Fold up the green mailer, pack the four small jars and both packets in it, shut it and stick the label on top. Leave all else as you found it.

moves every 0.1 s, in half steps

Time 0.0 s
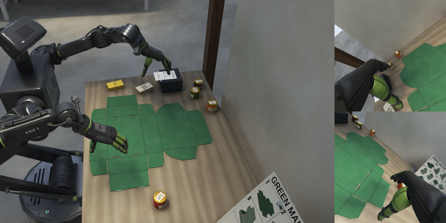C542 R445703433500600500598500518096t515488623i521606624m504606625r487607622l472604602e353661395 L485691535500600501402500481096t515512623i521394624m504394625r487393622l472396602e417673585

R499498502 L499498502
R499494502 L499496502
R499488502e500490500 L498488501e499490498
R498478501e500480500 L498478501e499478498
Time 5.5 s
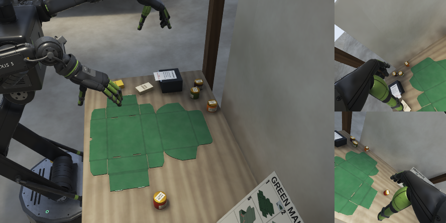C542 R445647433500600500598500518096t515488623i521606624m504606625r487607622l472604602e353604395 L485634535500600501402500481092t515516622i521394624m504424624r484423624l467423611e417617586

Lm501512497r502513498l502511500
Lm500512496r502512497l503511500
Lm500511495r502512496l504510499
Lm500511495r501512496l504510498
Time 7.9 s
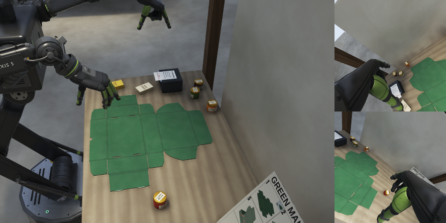C542 R445647433500600500598500518084t515484621i521606624m505560619r487560620l471562612e352604395 L485634535500600501402500481069t515516622i521394624m506469576r492476579l482473581e417617586

Rm500489494r502488495l504490498 Lm500498497r499499497l503500496
Rm500490493r502489495l504490497 Lm500498497r500499497l503500496
Rm500490493r501489494l504490497 Lm500498497r500499497l502500496
R495494503m501491493r501490493l504490496 Lm500498497r499498497l502500496
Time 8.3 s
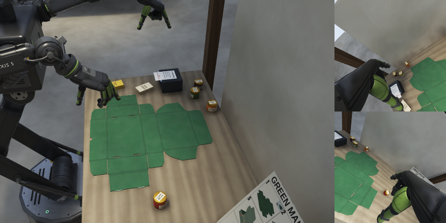C542 R445647433500600500598500518078t515483621i521606624m504547611r489546614l476549609e352604395 L485634535500600501402500481071t515516622i521394624m506467571r492475574l482473577e417617586

Rm501491492r501490493l504490496 Lm500498497r499498497l502500496
R495496503m502492492r501491492l504491495 Lm500498497r499498497l502499496
Rm501492491r501491492l504491495 Lm500498497r499498497l502499496
Rm500493491r501492492l503494496 Lm500498497r499498497l502499496
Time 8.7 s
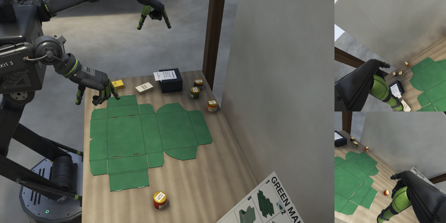C542 R445646433500600500598500518073t515483621i521606624m506536600r490534604l480537603e352604396 L485634535500600501402500481072t515516622i521394624m506464568r492473570l482472573e417617586

Rm499494491r501492491l503496496 Lm500497498r500498497l502499496
Rm499494491r501493491 Lm500497498r500498497l502499496 B497496500
Rm500495491r501493491l503499497 Lm500497498r500498497l502499496 B491487499
Rm500496491r501495491l503498497 Lm500498498r499498497l501499496 B483477498
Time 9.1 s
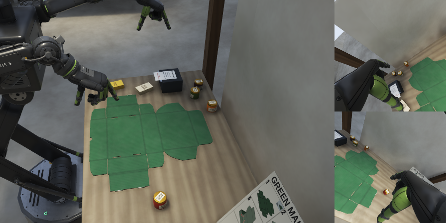C542 R443646431500600499598500518069t515483621i521606624m506529588r491525593l481534599e351604393 L484635533499600500402499481074t515516622i521394624m506460565r492470565l482471568e416617583

Rm500498493r501497493l503498497 Lr499498498l501499496 B476467498
Rm500500494r500498494l503498497 Lr499497498 B471459498
Rm500501496r500499495l503499497 Lr499497498l501499497 B467453497
Rm500501496r500500495l503499497 Lr499497498l501498497 B464450497
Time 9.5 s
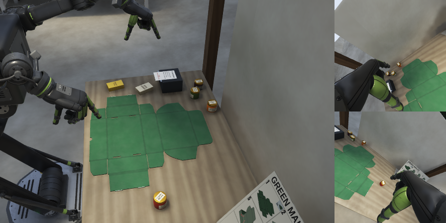C542 R432646407500600500599500517069t515483621i521606624m506529581r492523585l481531595e340604374 L473634509500600501402500482074t515516622i521394624m506460564r491467562l481470565e408617564

Rm500501496r500500496l503499497 Lr499497498l501498497 B464449497
Rm500501496r500500496l503499497 Lr499497498l501498497 B465450497
Rm500502496r500500496l502499497 Lr500497498l501498497 B467454497
Rm500502497r500501496l502500497 Lr500498498l500498497 B471460497
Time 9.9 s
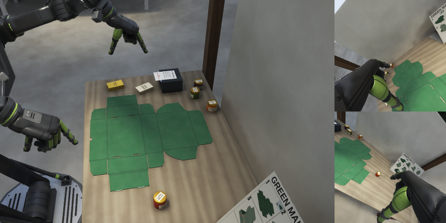C542 R422647385500600500599500516069t515483621i521606624m506530576r492523581l482529592e329604350 L464634487500600501401500483074t515516622i521394624m506460564r490463560l481468561e397617539

Rm500502497r500501496l503500497 Ll500498497 B477468498
Rm500502497r500501496l503500497 Ll500498497 B483477498
Rm500502497r500501496l503499496 Ll500498497 B491487499
Rm500502497r500501496
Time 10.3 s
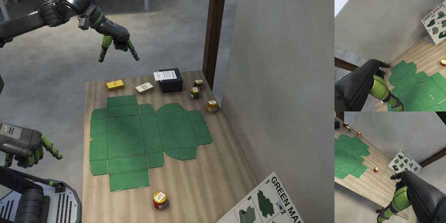C542 R414646373501600500599499516071t515483621i521606624m506533572r492525575l482528587e322604338 L457634474500600501401500484074t515516622i521394624m506460564r491462558l480465557e392617527

Rm500502497r499501497l502499496 Ll500498498
Rm500502497r499502497l502500496 Ll500498498
Rm500502497r499502497 Ll500498498
Rm500502497r500502497l503500496
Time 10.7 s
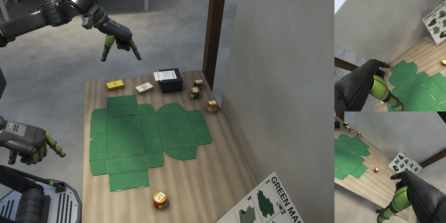C542 R416646374500600500599500516072t515483621i521606624m506536568r491527571l482527583e323604338 L459634476500600500401500483074t515516622i521394624m506460564r491462558l479463555e392617527

Rm500503498r500502497l503500496
Rm500503498r500502497l502500496
Rm500503498r499502497l502500496
Rm500502498r499502497l502500496
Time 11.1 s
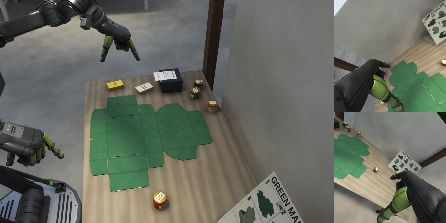C542 R415646373500600500599500516074t515483621i521606624m505539565r492529567l482527579e322604338 L458634474500600501401500484074t515516622i521394624m506460564r491462558l479463555e392617527

Rr499502497l502500496
Rr500502497l502500496
R500498498r500503498l502500496
R507500495502500498500r500503498l502501496
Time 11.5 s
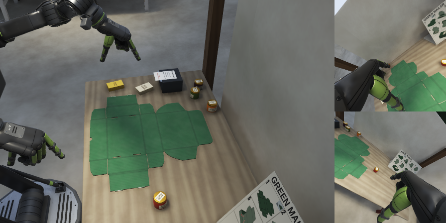C542 R416647373500600500599500516074t515483621i521606624m505540564r491533562l483527574e323604338 L458634475500600501401500484074t515516622i521394624m506460564r491462558l479463555e392617527

R513506492504500499500r499503498e514522486
R520510489507502497500r499503498l501501497e521536481
R528516488507502497500r499503498l501501497e528540480 L498498502
R535522486507502497500r500502498l501501496e536542482
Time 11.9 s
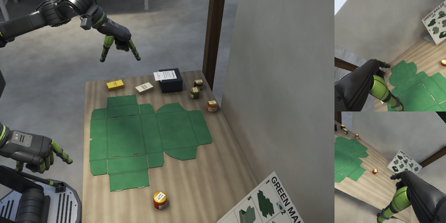C542 R421649371502600504599498515074t515483621i521606624m505540564r490536560l482528571e327611334 L458634475500600501401500484074t515516622i521394624m506460564r491462558l479463555e392617527

R541528487508502499500r500501499e542548481
R547536487510502500500l501501497e550556482
R552546490510500500500l501501497e554568483
R558554495508500499500l501501497e561572488
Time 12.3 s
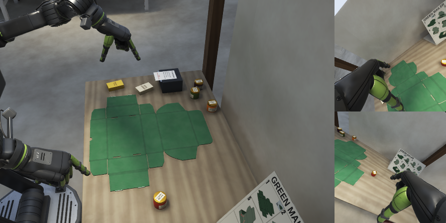C542 R431658368502599512599497514074t515483621i521606624m505540564r491537559l482529567e337623330 L458634475500600501401500484074t515516622i521394624m506460564r491462558l479463555e392617527

R562562502508500501500l501501497e568572495
R563572512507500505500l500501497e573574502
R563580523505498507500l500501497e577578511
R565586535503498507500l500502497e582576520
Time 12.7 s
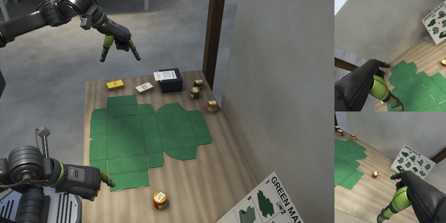C542 R448677370497598518599500515074t515483621i521606624m505540564r491537559l481530563e353640331 L458634475500600501401500484074t515516622i521394624m506460564r491462558l479463555e392617527

R563588549501496506500l501502497
R559588560499494506500l501502497
R553590570497492508500l500502497
R549586581494490509500e582560558
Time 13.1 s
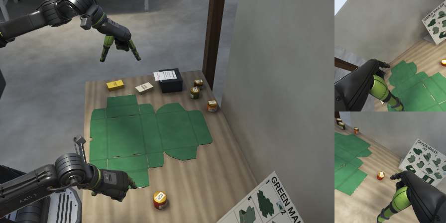C542 R460697384489598517598507520074t515483621i521606624m505540564r491537559l481533560e371656339 L458634475500600501401500484074t515516622i521394624m506460564r491462558l479463555e392617527

R544578588491488507500l500502497e579548564
R537572593489488504500e570542566
R531566596489488504500l500502498
R523558595489486504500l500502498
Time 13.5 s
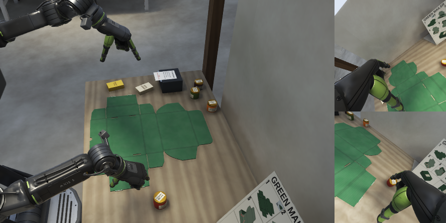C542 R468712401483598510595514527074t515483621i521606624m505540564r491537559l480535557e386665354 L458634475500600501401500484074t515516622i521394624m506460564r491462558l479463555e392617527

R517548590488486502500l500502498
R512540585488488500500l500502498
R509532579488488500500l500502498
R507526568488488500500
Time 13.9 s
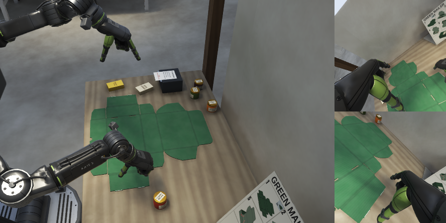C542 R472723421480598498591519536074t515483621i521606624m505540564r490537559l479538555e396670368 L458634475500600501401500484074t515516622i521394624m506460564r491462558l479463555e392617527

R504520560490490498500
R500512549492492499500
R498508536494494499500
R498504524496496497500
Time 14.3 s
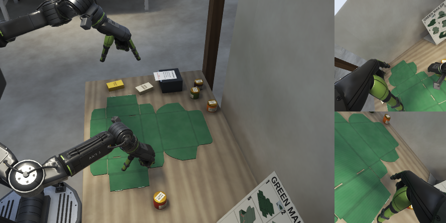C542 R472726430481598491589521540074t515484621i521606624m505540564r490537559l479538554e400672377 L458634475500600501401500484074t515516622i521394624m506460564r491462558l479463555e392617527

hold
R497498504
hold
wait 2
L495532530502502502500
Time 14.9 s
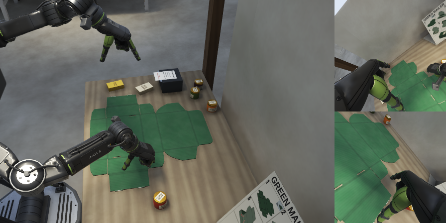C542 R473727431482598491589521541074t515484621i521606624m505540564r491537559l479538554e400672378 L458634475500600501401500484074t515516622i521394624m506460564r491462558l479463555e392617527

L492564558501502504500
L494578570501502506500
L495576568501502506500
L493576566501502504500
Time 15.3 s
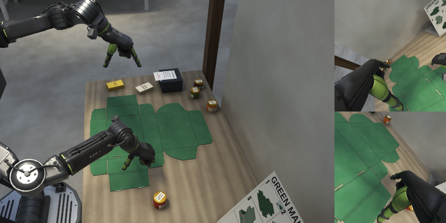C542 R473727431481598491589521540074t515484621i521606624m505540564r490537559l479538554e400672378 L457650488496600502401496485074t515516622i521394624m506460564r491462558l479463555e391628540

L491576563501502504500
L491576563503502507500e481540554
L493576564503502507500
L493574564501502506500
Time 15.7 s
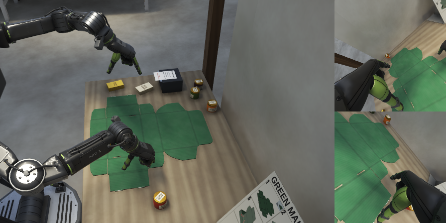C542 R473726431482598491589520540074t515484621i521606624m505540564r491537559l479538554e400672378 L456665500492600504401493487074t515516622i521394624m506460564r491462558l479463555e387637553

L493578566501502506500
L493576566501504504500
L493576564501504504500
L493574564501502504500
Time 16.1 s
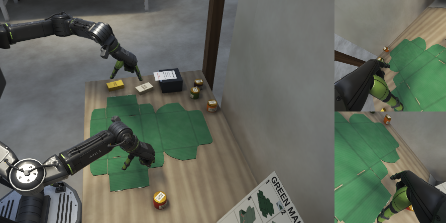C542 R473727431481598491589521540074t515484621i521606624m505540564r490537559l479538554e400672378 L455682514488599505401489489074t515516622i521394624m506460564r491462558l479463555e381647562

L493576564503502505500
L493576564503502507500e475524526
L493576564501502506500
L493574564501502504500
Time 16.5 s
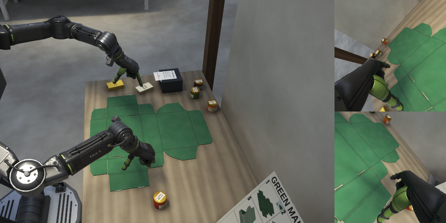C542 R472727431481598491589521540074t515484621i521606624m505540564r491537559l479538554e400673378 L453702530483598507402484491074t515516622i521394624m506460564r491462558l479463555e374653569

L493574564501502504500
L493576564503502505500
L494576562503502505500
L495568556501502504500
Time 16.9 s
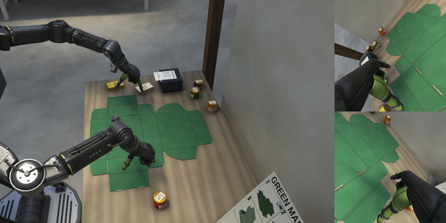C542 R473726431482598491589520540074t515484621i521606624m505540564r491537559l479538554e400672378 L452719544479597509402480492074t515516622i521394624m506460564r491462558l479463555e370660572

R498498500 L494556548502502502500
L495530528
L497508508
hold
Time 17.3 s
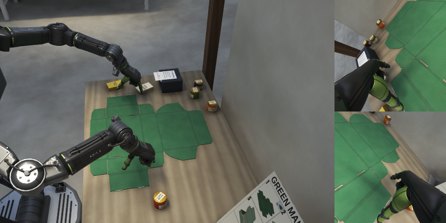C542 R473727431482598491589521540074t515484621i521606624m505540564r490537559l479538554e400672378 L452727551478597510403479493074t515516622i521394624m506460564r491462558l479463555e368663572

hold
hold
hold
L499496496
L499496494
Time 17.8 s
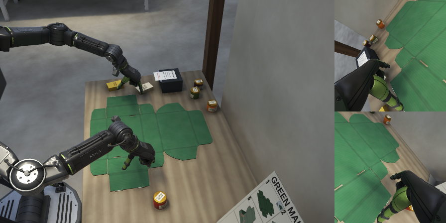C542 R473727431482598491589521540074t515484621i521606624m505540564r490537559l479538554e400672378 L452727550478597510403479493074t515516622i521394624m506460564r491462558l479463555e368663572

hold
hold
hold
R498518498500500502500 L496518499
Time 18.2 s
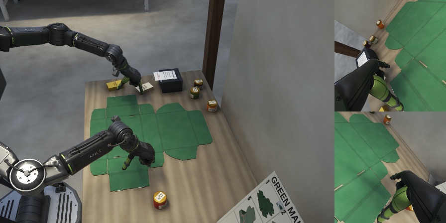C542 R473727431481598491589521540074t515483621i521606624m505540564r491537559l479538554e400672378 L452727550478597510402479493074t515516622i521394624m506460564r491462558l479463555e368663572

R499538496 L494538501500500502500
R499546496 L494546501e504514488
R501542496498500500500 L494542501
R498532498 L496532499
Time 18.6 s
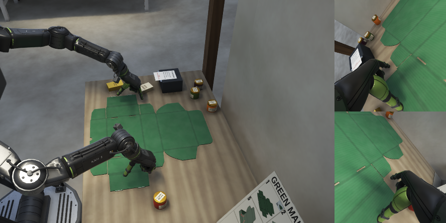C542 R473737430480597490589522540074t515484621i521606624m505540564r490537559l479538554e400675381 L451737550477597510403478493074t515516622i521394624m506460564r491462558l479463555e368666570

R498522500 L496524499
R498516500 L498518500
R496516499 L498514500
R498510500 L498508500
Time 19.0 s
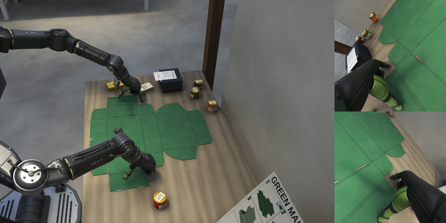C542 R473741430481598490589522540074t515484621i521606624m505540564r491537559l479538554e399677382 L451741550478597510403478493074t515516622i521395624m506460564r491462558l479463555e368668569

hold
Li501499500
hold
Ri500501500 Li501498499
R498504500
R498508500i500502499 Li501496499
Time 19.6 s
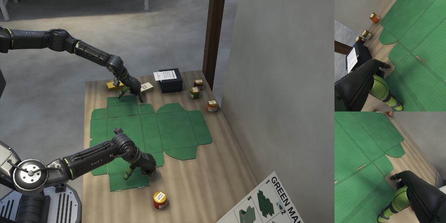C542 R473741430481598490589521540074t515484621i521605625m505540564r491537559l479538554e399677382 L451741550478597510403479493074t515516622i521396625m506460564r491462558l479463555e368668569

R496510497i500504499
Ri501506498
R496508497 Li500497499
Ri501507497 Li499500500
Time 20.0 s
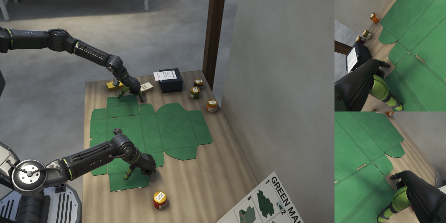C542 R473741430482598491589520540075t515484621i521606624m505540564r491537559l479538554e399678382 L451741550478597510403479493075t515516622i521392623m506460564r491462558l479463555e368668569

L498502498i499504501
R492502501i501504498 L493500495
R483498503i500502499 L485500491
R478496509i501500500 L482502487i502504502
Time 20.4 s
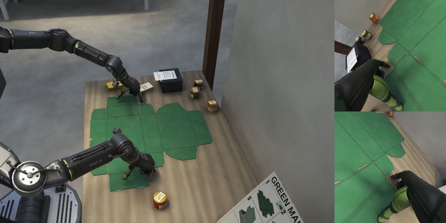C542 R471741431481598491589521540076t515484621i521608623m505540564r490537559l479538554e398678381 L450741549478597510403479493074t515516622i520394624m506460564r491462558l479463555e368668569

R474498510500500502500i501499501 L478502484i503504502
R466498498i501499500 L468502483i504504502
R459498489i500498501e487498469 L458502483
R456500485i500495502 L454502484
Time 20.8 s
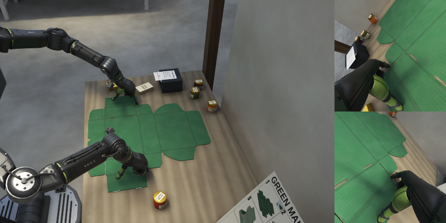C542 R464741431481598491589521540075t515484621i521608623m505540564r491537559l479538554e396678376 L444741545479597510402479493074t515516622i523395625m506460564r491462558l479463555e365669572

R456500485i499495502 L454502484i500502501
R456500485i499494502 L454502486i498501500
R456500485i499494502 L454502486i496500500
R456500485 L456502485i496501500e484496513
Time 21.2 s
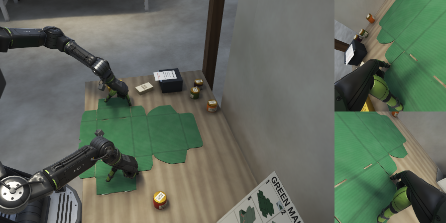C542 R455741427482598491589521540073t515484621i520604625m505540564r490537559l479538554e391679368 L435741542479597510402479493075t515516622i520393624m506460564r491462558l479463555e359669576

R456500483i500497501 L456502485i497504501
R456502483i501500500 L456500487i499504501
R456502485i502503499 L454502486i503504502
R456500485500502502500i503505498 L454502486500502502500i505504502
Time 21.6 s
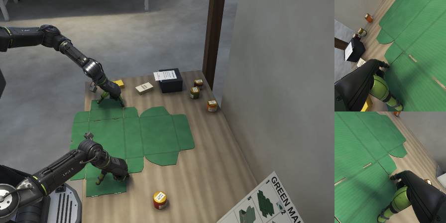C542 R446741424482598491589521540074t515484621i521605625m505540564r490537559l479538554e385678361 L426741539479597510402479493075t515516622i519393624m506460564r491462558l479463555e355668579

R456500485i503506498 L456502487
R458500485i501506498 L456502485i505504502
R458500485i499504498 L454502484
R458500485i497498501 L454502484
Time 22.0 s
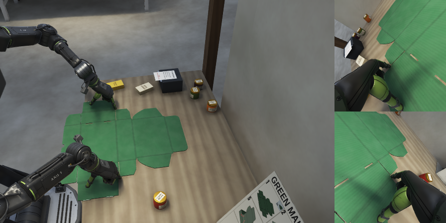C542 R437741421481598491590521539077t515484621i522610623m505540564r490537559l479538554e380677355 L417740536479597510402480494073t515516622i523396625m506460564r491462558l479463555e350669582

R460498485i497493502 L458500487i500501500
R482486485i497492503 L478488500i497499500
R506470487i499490503 L500472512i495496498
R513448492i501494502 L508448512i496496498e504470511
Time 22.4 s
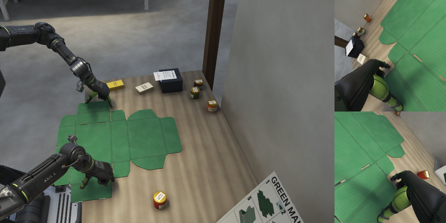C542 R435737418481598491589521539072t515484621i519600626m505540564r491537559l479538554e377675352 L414737537478597510403478494074t515516622i520395624m506460564r491462558l479463555e348667583

R507434495i502502500 L503434507i499497499
R500432498e512470492 L499432504i501502501
R498440498i501505498 L498440502
R500458498 L498458500i501500500
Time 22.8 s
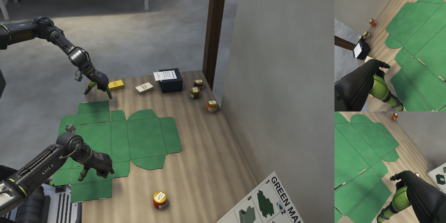C542 R435723417481598491589521539073t515484621i521602625m505540564r490537559l479538554e379669349 L414723537478597510403478494073t515516622i520396625m506460564r491462558l479463555e348661586

R500476500 L500476500
R500490500
Li501500500
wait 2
Li500501500
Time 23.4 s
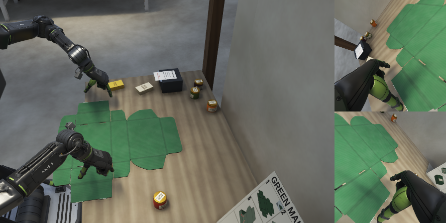C542 R436722417481598491589521539072t515484621i521601626m505540564r491537559l479538554e380668349 L415722537478597510403478494074t515516622i521395624m506460564r491462558l479463555e348660586

hold
R498500498 L498500502i499502501
Li499503501
R498498498 L498498502i500502501
Li500498499
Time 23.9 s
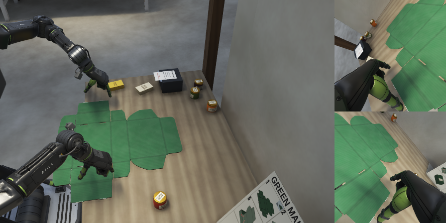C542 R436722417481598491589521539072t515484621i521601626m505540564r491537559l479538554e380668349 L415722538478597510403478494073t515516622i521397625m506460564r491462558l479463555e348660586

Li500498499
Li500498499 B499500499
B491502489
B478506472
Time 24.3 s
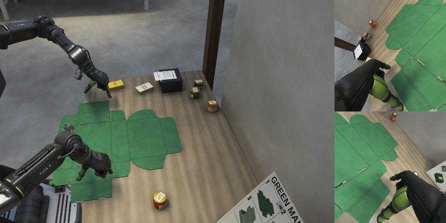C542 R433722415480598491590522537072t515484621i521601626m505540564r491537559l479538554e377668348 L415722536477597510403478496072t515516622i521399626m506460564r491462558l479463555e348660586

B467511456
B461513449
B463512452
B473508465
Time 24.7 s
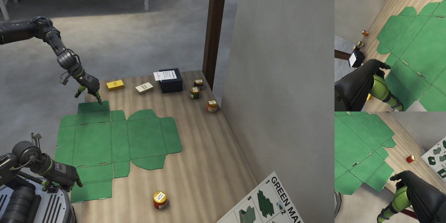C542 R406721401480598494595521524072t515483621i521601626m505540564r491537559l479538554e344668343 L405721524480597513403479510072t515516622i521399626m506460564r491462558l479463555e349660583

B487504484
hold
hold
hold
